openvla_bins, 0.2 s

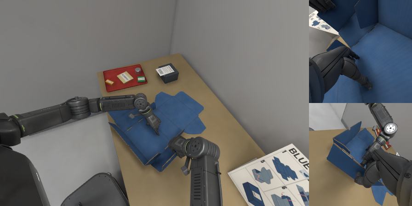R 90 217 610, 5 65 76, -68 -53 51, 0, tips 13 25 92, 17 36 89, 6 38 53, -9 36 48, -18 35 43. L -10 155 801, -1 58 81, -73 -56 39, 55, tips 10 7 104, 10 -83 105, 5 -38 53, -9 -36 47, -18 -35 43. Base. Camera 1571, 2 -58 -81

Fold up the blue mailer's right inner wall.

127 128 128 128 127 128 0 128 128 128 128 128 128 128 128 128 128 128 128 128 128 128 128 128 128 128 128 128 126 128 128 128 128 127 128 128 128 128 128 128 128 128 128 128 128 128 128
